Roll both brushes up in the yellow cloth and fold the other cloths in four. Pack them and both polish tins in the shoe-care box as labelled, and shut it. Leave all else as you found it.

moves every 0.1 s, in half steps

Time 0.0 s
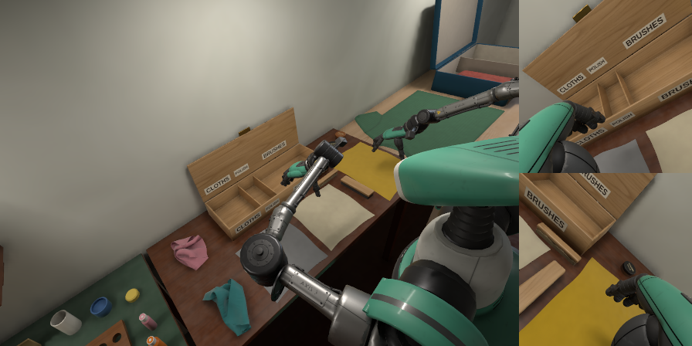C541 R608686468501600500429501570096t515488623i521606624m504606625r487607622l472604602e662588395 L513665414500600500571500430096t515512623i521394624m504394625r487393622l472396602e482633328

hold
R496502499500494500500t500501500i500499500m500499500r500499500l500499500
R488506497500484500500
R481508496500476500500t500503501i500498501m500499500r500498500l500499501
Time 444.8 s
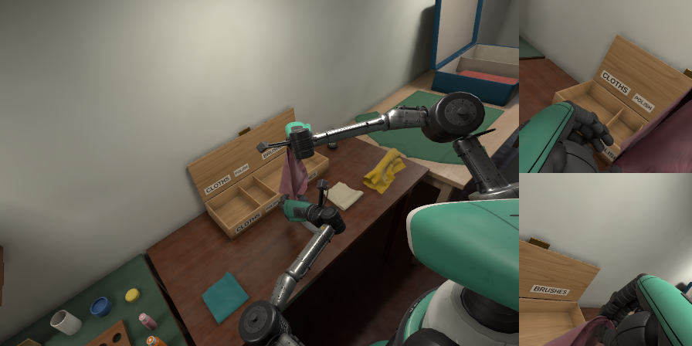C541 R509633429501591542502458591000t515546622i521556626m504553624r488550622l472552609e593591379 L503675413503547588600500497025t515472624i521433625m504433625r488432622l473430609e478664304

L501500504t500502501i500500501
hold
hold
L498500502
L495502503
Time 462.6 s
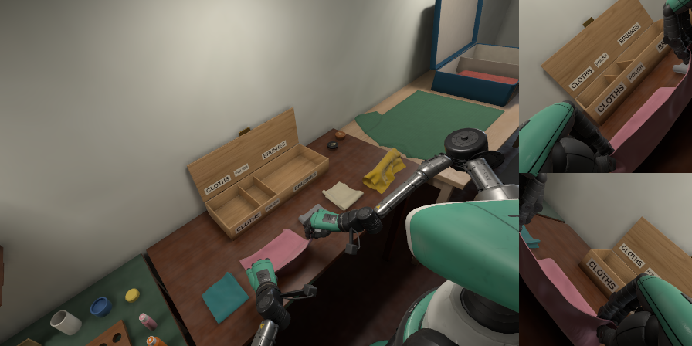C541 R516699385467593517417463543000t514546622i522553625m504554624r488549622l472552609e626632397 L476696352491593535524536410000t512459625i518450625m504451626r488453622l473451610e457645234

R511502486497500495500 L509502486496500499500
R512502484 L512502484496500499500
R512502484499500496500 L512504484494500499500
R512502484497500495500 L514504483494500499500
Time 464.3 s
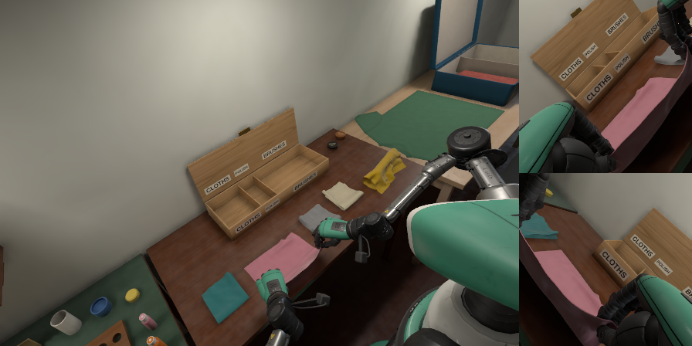C541 R523701376476596513415473544000t514546622i522554625m504554624r488549622l472552609e627630397 L483698343493596527525528407000t512459625i517450625m504451626r488453622l473451610e459643230

R500500500
R497500503498500498500 L497500505498500500500
R494498507497500495500 L491498510494502499500
R491498510495500493500 L488496516490502498500
R489498512496500491500 L488494518488500497500
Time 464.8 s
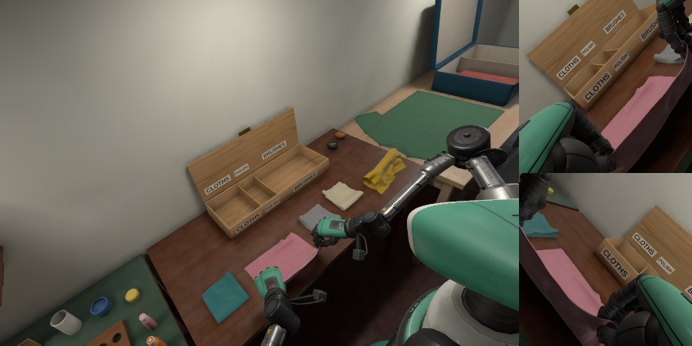C541 R522701377479597511414476545000t514546622i522554625m504554625r488549622l472552609e626629397 L482698344495597523524524406000t512459625i517450625m504451626r488453622l473451610e458643232

R487498513494500488500 L485494521488500497500
R487498513494498488500 L483494523488500497500
R486498515495498487500m501496498 L482494525486502497500
R486498517493498486500 L482494525484502496500e489488539
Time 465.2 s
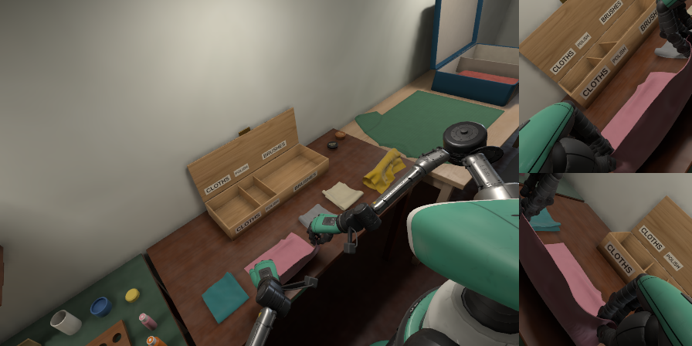C541 R520701380485599508412484545000t513546622i522554625m504554625r488549622l472552609e622625397 L479697348496599516525517404000t512459625i517450625m504451626r488453622l473451610e456643239

R485498519493500486500 L480494526484502496500
R485498519493500486500e472476498 L480496526486500497500
R484498517494500488500e472474498 L482496527486500497500
R484498517494500488500 L482498525486502499500
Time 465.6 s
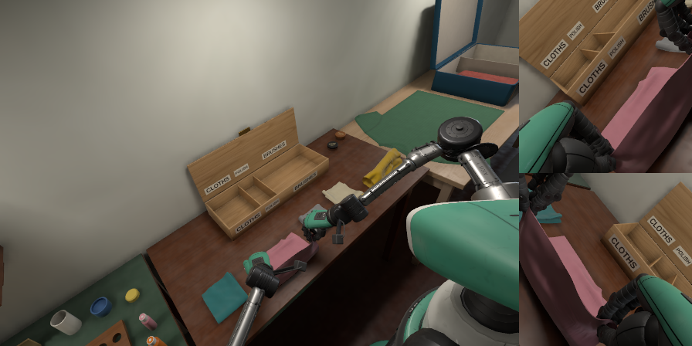C541 R517700384496600502411496545000t513546622i522554625m504554625r488549622l472552609e616621396 L474697354500600505524505403000t512459625i517450625m504451626r488453622l473451610e454641247

R486500517492498488500 L482500525486502499500
R486504517493498486500 L483506523486502497500
R485510519495498487500 L482510525486502497500
R483514519495498487500 L483516523486502497500
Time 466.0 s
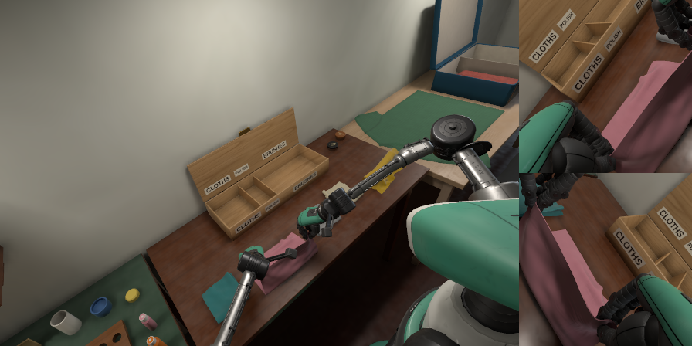C541 R514701387506600498410506544000t513546622i522554625m504555625r488549622l472552609e610618396 L471698358502600494522494403000t512459625i517450625m504451626r488453622l473451610e454640255

R483518519494498488500 L484522523486502497500
R484522517492498488500 L484528523486502497500
R484524517494498488500 L484530523486502497500
R483524519495498487500 L483528523486502499500
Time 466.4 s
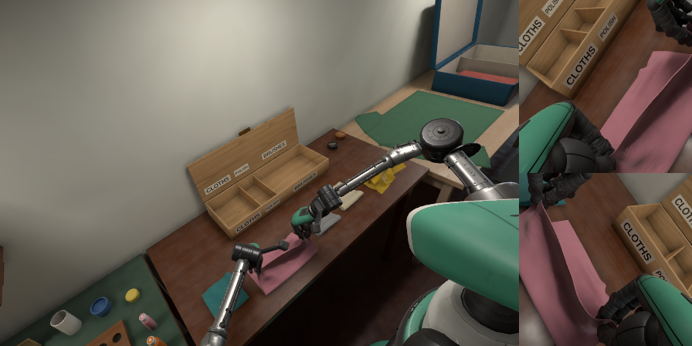C541 R512705390514599493411515542000t513546622i522554625m504555625r488549622l472552609e604620396 L468702362504599486521485403000t512459625i517450625m504451626r488453622l473451610e454642264

R483522519494498488500 L483528521488502499500
R486522517496498489500 L485526521488502497500
R486520517496500491500e468508495 L487524520490502498500
R486518515496500491500 L487520520490500498500
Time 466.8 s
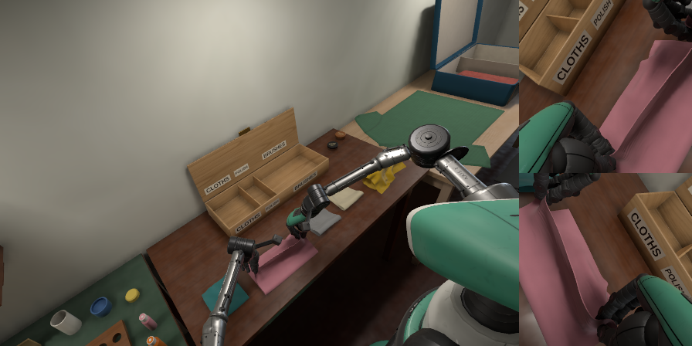C541 R509710394522597490412524540000t513547622i522554625m504555625r488549622l472552609e597623395 L464708366505597477519476405000t512459625i517450625m504451626r488453622l473451610e456643272

R486516515497500493500 L488522518490500500500
R488518516497498493500 L485522519492502500500
R488520518497498493500 L485522519492502498500e510502535
R486518517496498491500 L486520517492500498500
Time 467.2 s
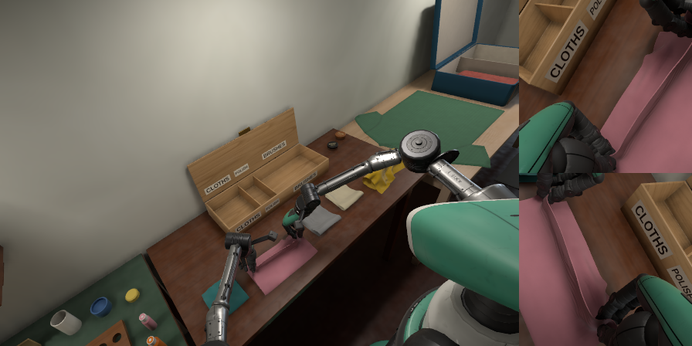C541 R506714397528595488413531539000t513547622i522554625m504555625r488549622l472552609e592626394 L461713370506595470518469407000t512459625i517450625m504451626r488453622l473451610e458645279

R486518515498500491500 L488520518492500498500
R487516513497500493500 L490518516494502499500
R489516512497500495500 L491518514494502501500
R491514512497500495500 L491516512494500501500
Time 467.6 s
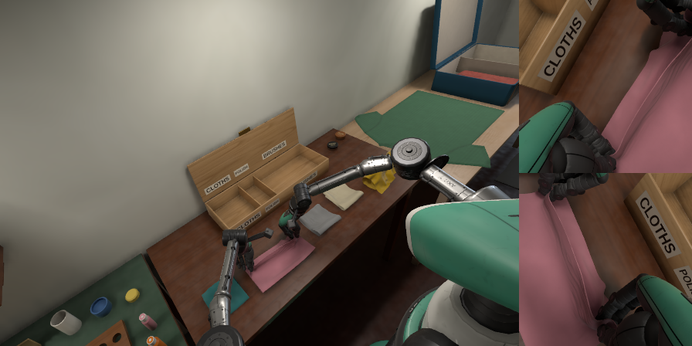C541 R503718400533593485415536538000t513547622i522554625m504555625r488549622l472552609e586631393 L458717374507593465517464408000t512459625i517450625m504451626r488453622l473451610e460646286

R494512509499498496500 L493514513494500499500
R494510509499498496500 L493510511496500499500
R495506505 L495506505
R498502502 L498502502
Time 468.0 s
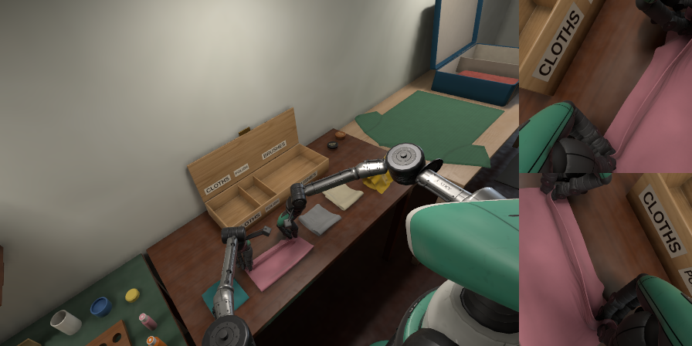C541 R502720402536592484415539536000t513547622i522554625m504555625r488549622l472552609e583633392 L457719376507592462517461409000t512459625i517450625m504451626r488453622l473451610e462648290

hold
hold
hold
hold
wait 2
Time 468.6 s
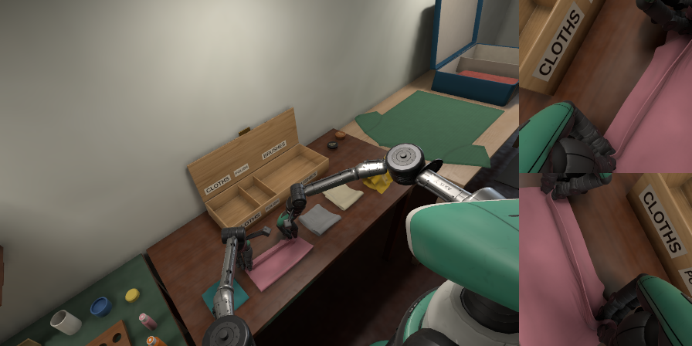C541 R502720402536592485415539536000t513547622i522554625m504555625r488549622l472552609e583633392 L457719376507592462517461409000t512459625i517450625m504451626r488453622l473451610e462648290

R500498500502500502500 L502498500502500500500
R500496500501500504500t503509496i498491496m500496498r500502500l500501500 L502498502504500501500t504480492i502512495m500506497r500499500l500499500
R498496500503500507500t502498500i499499498m500501499r500506500l500505500 L502496502508500502500t503493497i502503499m500498499r500494500l500497499
R498496500504500509500t502491503i499503500m500502501r500507500l500506500 L500494502510500500500t503498499i502499500m500497499r500495500l498493501
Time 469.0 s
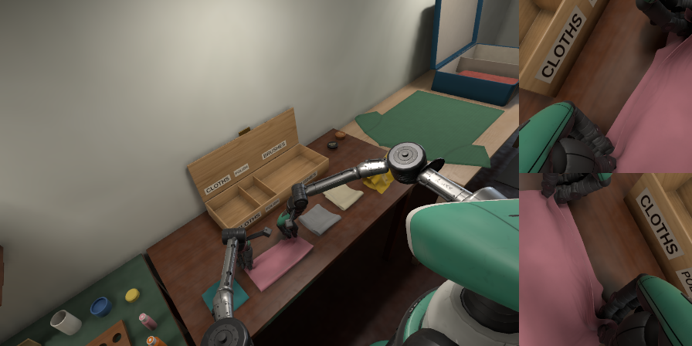C541 R502720402533593485414536537000t513547621i521554625m504555624r488551622l472553609e585633392 L457719376507593465517464408000t513459625i519449626m504450626r488451622l473450609e462648289

R498496500506500512500t502485503i500508500m500507501r500508500l500509500 L502494502512500501500t502506500i502490501m500491500r500494499l499490500
R498496502506500512500t502487503i500505501m500504501r500506500l500506500 L499496504512500503500t502502500i502497500m500496500r500497500l500496500
R495498505506500512500t501490501i500506500m500505500r500507500l500507500 L499498506512500503500t502507500i502492499m500492500r500493500l501494499
R492498508504500511500t500497500i500501500m500501500r500504500l500503500e506492501 L496500507512500501500t500502500i500499499m500498500r500496500l501498500
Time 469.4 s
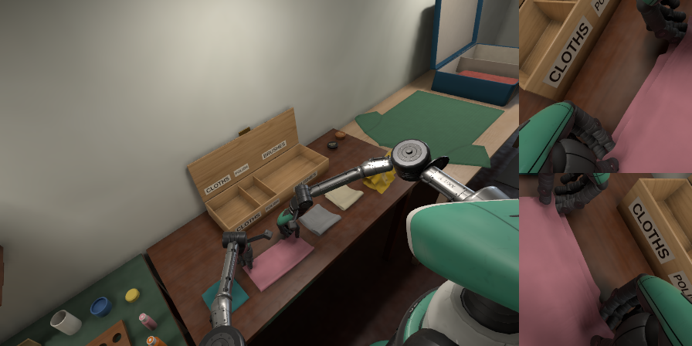C541 R500719403525596490412527538016t515531625i521562625m504561625r488561622l472563609e587632393 L457718378505596473518473405007t515464624i522442625m504442625r488443621l472441609e460648285

R489498514504500511500t500498500i500502500m500503500r500504500l500504500 L492500508512500501500t500507500i500494500m500494500r500492500l500493500
R485498519506500512500 L489498512514500503500t500502500i499498500m500498500r500497500l500496500
R485500519506500512500i500502500r500502500l500503500 L491498512514500503500t500505500i500495500m500495500r500494500l500494500
R488498518505500513500t500499500i500502500m500502500r500502500 L493498511514500503500t500502500i500499500m500499500r500498500l500498500
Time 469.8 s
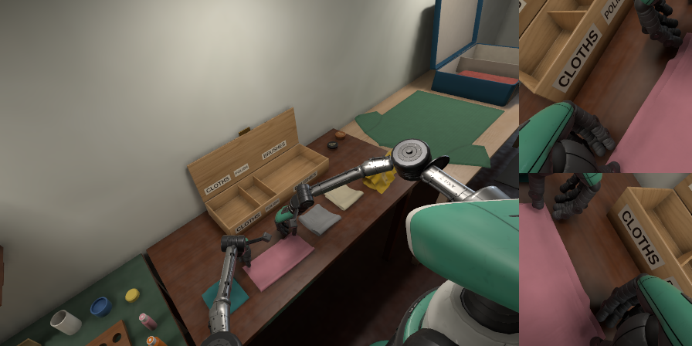C541 R497719406517598493410519539018t515530625i521563625m504564626r488564622l472566609e588632393 L455718380504598482518482403016t515468624i521438625m504437626r488437621l473435609e460649283

R491488512505500513500t500497500i500503500m500503500r500503500l500503500 L494492509512500503500t500505500i500495500m500495500r500495500l500495500
R494480509505500513500t500498500i500502500m500502500r500501500l500501500 L494484507512500503500t500502500i500498500m500498500r500498500l500498500
R493466505505500513500t500495500i500504500m500504500r500504500l500504500 L496474507512500503500t500506500i500494500m500494500r500494500l500494500
R495460503506500512500t500498500i500502500m500501500r500501500l500502500 L499466506512500501500t500502500i500498500m500498500r500498500l500498500
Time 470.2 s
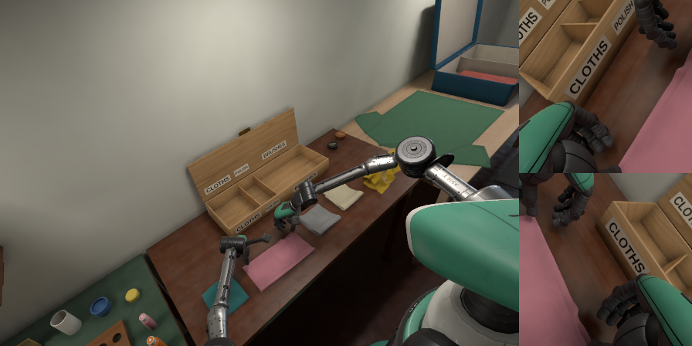C541 R495716408509600496409510539024t515527625i521566626m504566626r488567622l472568609e591630394 L454716382502599490518489402022t515472624i521434625m504434626r488434621l472432609e459649281

R496462501506500510500t500494500i500506500m500505500r500506500l500506500 L499462506512500501500t500507500i500494500m500494500r500494500l500494500
R496472499505500507500t500499500i500501500m500501500r500502500l500501500 L500464502512500503500t500502500i500499500m500499500r500499500l500498500e492484482
R497484497501498504500t500494500i500506500m500507500r500507500l501506500 L497470497512498503500t500506500i500494500m500494500r500494500l500494500
R497494493502494502500t500499500i500501500m500502500r500501500l501501500 L496474489512498503500t500502500i500498500m500498500r500498500l500498500
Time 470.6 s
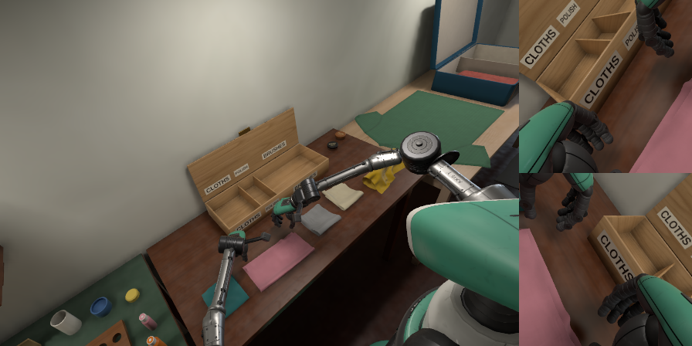C541 R494710408503600499408504539032t515523625i521570626m504570626r488571622l472573610e593627395 L453709383500600498518498402032t515477624i521430625m504430626r488429621l472427609e457646277

R499500487502488502500t500493500i500506500m500507500r500506500l500506500 L494476480512498501500t500506500i500494500m500494500r500494500l500494500
R498500483502480502500t500499500i500501500m500501500r500501500l500501500e504500501 L492476473514498501500t500502500i500499500m500499500r500499500l500499500
R499500479500474502500t500494500i500506500m500506500r500506500l500506500 L489478467514496503500t500506500i500494500m500494500r500494500l500494500
R499500477500472502500t500499500i500501500m500501500r500501500l500501500 L487478460514496503500t500502500i500498500m500499500r500498500l500499500
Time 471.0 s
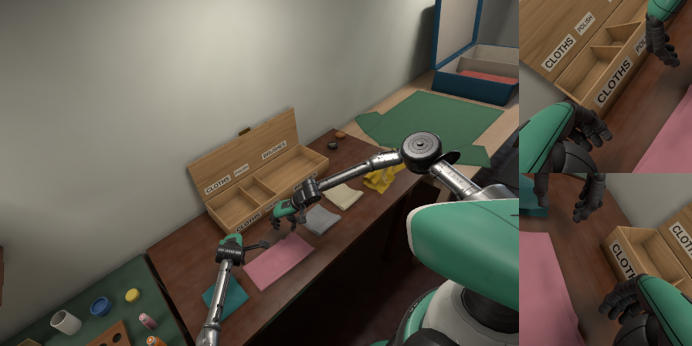C541 R494710405502600500403502525043t515518625i521576626m504577626r488577622l472579610e594628395 L451703377498600509521509403043t515482624i521424626m504424626r488423621l472421609e455645267

R500500473500468500500t500493500i500506500m500506500r500506500l500506500 L486480454514496503500t500506500i500494500m500494500r500494500l500494500
R498500471500464500500t500499500i500501500m500501500r500501500l500501500 L483480449514496503500t500502500i500499500m500499500r500499500l500499500
R499500469500460500500t500494500i500506500m500506500r500506500l500506500 L481482447514494503500t500506500i500495500m500494500r500495500l500495500
R501502469500460502500t500499500i500501500m500501500r500501500l500501499 L480480444514494501500t500502500i500499500m500499500r500499500l500499500
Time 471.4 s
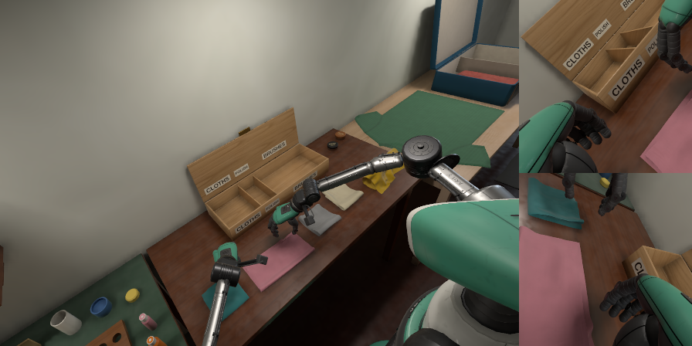C541 R493710399502600500400502499052t515514625i521580626m504581626r488581622l472583610e596632396 L448699367495598518524519405052t515487624i521420626m504419626r487419621l472417610e454644253

R501500469500460502500t500493500i500507500m500506500r500506500l500506499 L482482445514494501500t500505500i500494500m500495500r500494500l500495500
R501500469500458500500t500498500i500502500m500501500r500501500l500501500 L482482445514494503500t500501500i500498500m500499500r500498500l500499500
R499500469500458500500t500493500i500507500m500506500r500507500l500507500e494522499 L484484445513494505500t500505500i500495500m500495500r500495500l501497500
R499500469500460500500t500497500i500502500m500502500r500503500l500502500 L483484447512494503500t501502500i500499500m500498500r500499500
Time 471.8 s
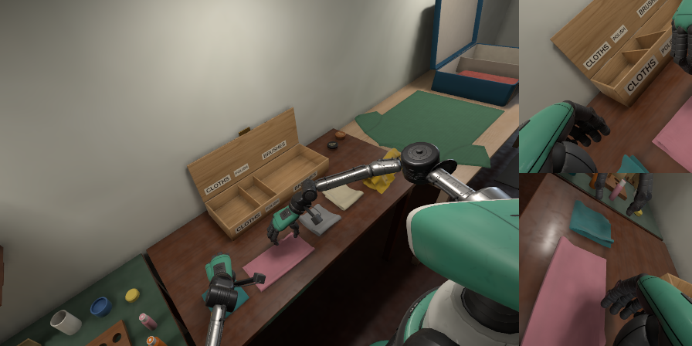C541 R493710393501600500404501471062t515509625i521586626m504585626r488586622l472588609e596638396 L444696356492596528527529408060t514490624i521416626m504416626r487415622l472414610e456643239

R500500471500464500500t500492500i500507500m500508500r500508500l500506499 L482486451510496502500t501505500i500496500m500495500r500495500l500495499
R500500473500466502500t500497500i500503500m500503500r500503500l500502499 L484486455510496502500t500502500i500498500m500498500r500498500l500498500
R501502478500470502500t500492500i500508500m500508500r500507500l500507498 L489488460510496502500t500504500i500496500m500496500r500496500l500496499
R500500482500476500500t500489500i500511500m500511500r500511500l500509496 L491490467508496502500
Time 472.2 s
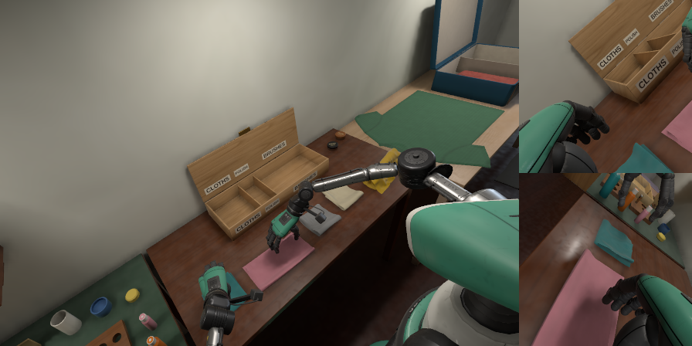C541 R493710387500600500414500449076t514501625i521593626m504592626r488593622l472594607e594642395 L441693347489593534529536411067t515494624i521412626m504412626r487412622l473409609e460642228

R498498489500486500500t501485499i500514499m500515500r500514500l500512495 L492492480
Rr500511499 L497496493502500500500
hold
hold
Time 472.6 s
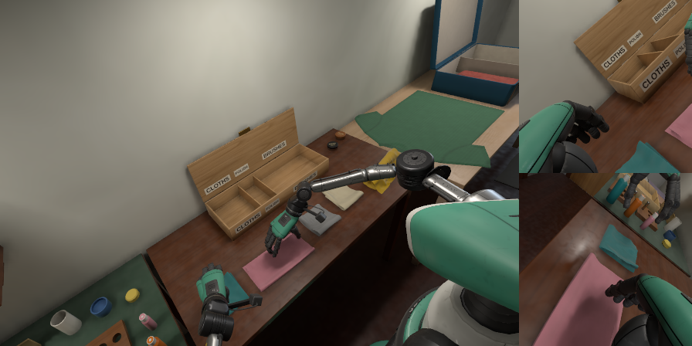C541 R493710387500600500416500446096t515490623i521605625m504605626r487605621l472602603e593643395 L441692346489593536530537412069t515495624i521411626m504411626r487410622l473408608e461641225

R502500500
hold
R500504500
R498510500 L500500500
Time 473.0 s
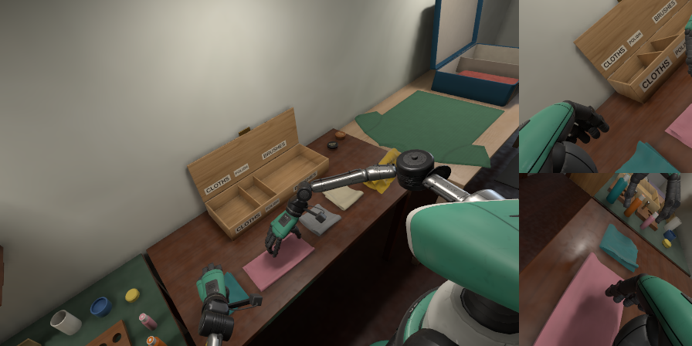C541 R493711387500600500416500446096t516489623i521605625m504605626r487606621l472602603e593643395 L441692346489593536529537412069t515495624i521411626m504411626r487410622l473408608e461641225

R494520499500498500500
R492526498500496500500
R492530498500496498500
R492532498500496498500e486512491
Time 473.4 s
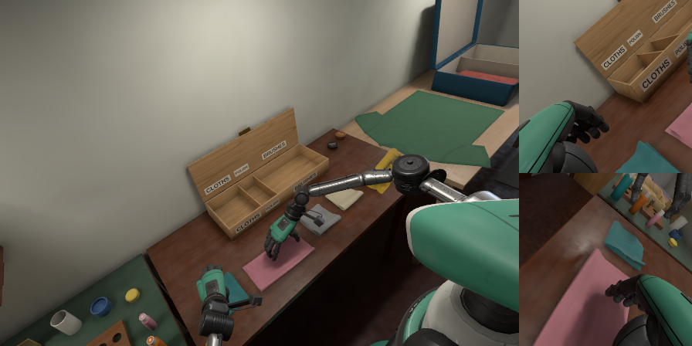C541 R492716386500600500417500444096t516489623i521605625m504605626r487606621l472602603e591646394 L441692346489593536530537412069t515495624i521411626m504411626r487410622l473408608e461641225

R494530499502496500500e485510493
R496526499
R498520500500498500500
R498514502
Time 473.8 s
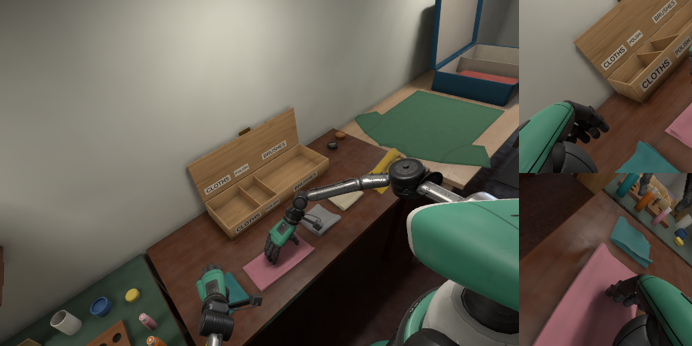C541 R491721386501600500418501443096t516489623i521605625m504605626r487606621l472602603e588649393 L441692346489593536530537412069t515495624i521411626m504411626r487410622l473408608e461641225

R498510500
R500508500
R502506500
R502504500500504500500
